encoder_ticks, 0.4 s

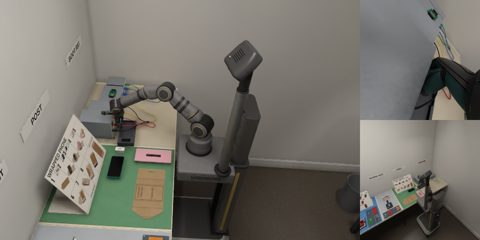R joints 26 51 18 75 -48 62 107, 539 -197 52, 0 17 -99, -11 -98 -17, 28, tips 13 19 104, 20 60 105, 6 60 105. Torso joints 589. Base. Camera 242 1213 1314, -4 -76 -65, -100 -1 8
2348,2623,2255,2906,1503,2756,3264,28,13,19,104,20,60,105,6,60,105,589,0,0,2048

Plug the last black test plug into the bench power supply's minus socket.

2348,2623,2254,2907,1503,2754,3265,18,13,24,104,20,53,105,6,55,105,589,0,0,2048
